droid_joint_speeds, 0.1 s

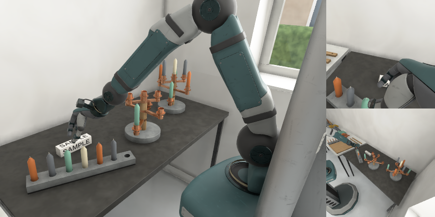R joints -29 23 117 -4 41, 548 312 929, 2 46 -89, 100 -4 0, 18, tips 15 24 124, 15 70 125, 6 43 74. Torso joints 570. Base. Camera -144 509 1342, 69 -60 -40, -63 -77 7

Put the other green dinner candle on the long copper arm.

[-0.03, 0.04, -0.02, -0.03, 0.02, 0.81, 0.000, 0.000, 0.000, 0.000, 0.000, 0.000, 0.000, 0.000, 0.000, 0.000, 0.000, 0.000, 0.00]
